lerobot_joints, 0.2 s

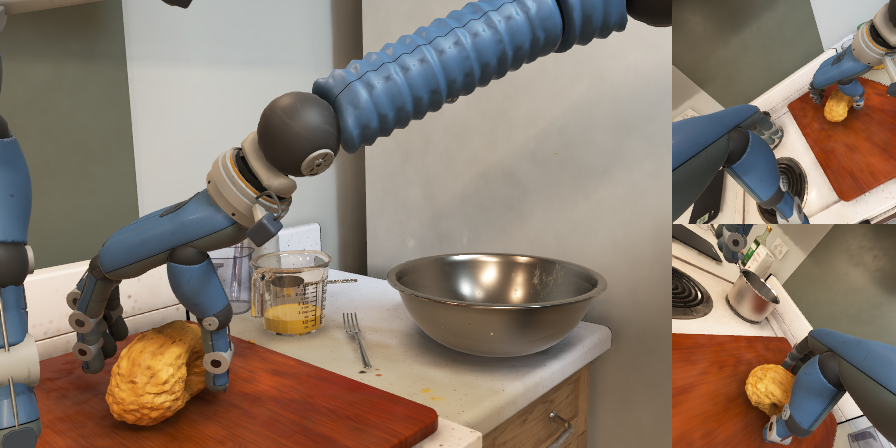R joints 89 -22 53 41 69 35 -127, 834 299 75, 25 -9 -97, 80 58 15, 117, tips 27 3 199, 37 146 201, 7 146 200, -22 145 195. L joints 149 35 -13 111 -12 4 -25, 643 539 192, 0 0 -100, -100 0 0, 154, tips 26 17 196, 37 -167 198, 7 -168 200, -22 -169 194. Torso joints 434. Camera 200 644 345, 69 -70 -17, -72 -70 -3
{"right_j1.pos": 88.8, "right_j2.pos": -22.0, "right_j3.pos": 53.5, "right_j4.pos": 41.2, "right_j5.pos": 68.8, "right_j6.pos": 34.6, "right_j7.pos": -127.4, "right_grip.pos": 76, "right_thumb_x.pos": 26.5, "right_thumb_y.pos": 2.7, "right_thumb_z.pos": 198.8, "right_index_x.pos": 36.9, "right_index_y.pos": 145.7, "right_index_z.pos": 200.7, "right_middle_x.pos": 6.9, "right_middle_y.pos": 146.3, "right_middle_z.pos": 200.2, "right_ring_x.pos": -21.8, "right_ring_y.pos": 145.4, "right_ring_z.pos": 194.7, "left_j1.pos": 148.5, "left_j2.pos": 34.6, "left_j3.pos": -13.5, "left_j4.pos": 111.2, "left_j5.pos": -12.3, "left_j6.pos": 4.1, "left_j7.pos": -24.6, "left_grip.pos": 100, "left_thumb_x.pos": 26.4, "left_thumb_y.pos": 17.3, "left_thumb_z.pos": 196.4, "left_index_x.pos": 37.1, "left_index_y.pos": -167.1, "left_index_z.pos": 198.5, "left_middle_x.pos": 7.0, "left_middle_y.pos": -167.7, "left_middle_z.pos": 199.6, "left_ring_x.pos": -22.1, "left_ring_y.pos": -168.5, "left_ring_z.pos": 193.7, "t1.pos": 434.1}

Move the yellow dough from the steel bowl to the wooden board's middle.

{"right_j1.pos": 91.6, "right_j2.pos": -21.2, "right_j3.pos": 54.3, "right_j4.pos": 44.4, "right_j5.pos": 69.3, "right_j6.pos": 35.8, "right_j7.pos": -126.6, "right_grip.pos": 82, "right_thumb_x.pos": 26.5, "right_thumb_y.pos": -1.8, "right_thumb_z.pos": 197.9, "right_index_x.pos": 36.8, "right_index_y.pos": 150.5, "right_index_z.pos": 199.9, "right_middle_x.pos": 6.9, "right_middle_y.pos": 149.6, "right_middle_z.pos": 199.9, "right_ring_x.pos": -22.0, "right_ring_y.pos": 150.8, "right_ring_z.pos": 193.6, "left_j1.pos": 148.6, "left_j2.pos": 34.7, "left_j3.pos": -13.5, "left_j4.pos": 111.3, "left_j5.pos": -12.4, "left_j6.pos": 4.1, "left_j7.pos": -24.6, "left_grip.pos": 100, "left_thumb_x.pos": 26.4, "left_thumb_y.pos": 17.3, "left_thumb_z.pos": 196.4, "left_index_x.pos": 37.1, "left_index_y.pos": -167.1, "left_index_z.pos": 198.5, "left_middle_x.pos": 7.0, "left_middle_y.pos": -167.7, "left_middle_z.pos": 199.6, "left_ring_x.pos": -22.1, "left_ring_y.pos": -168.5, "left_ring_z.pos": 193.7, "t1.pos": 434.2}
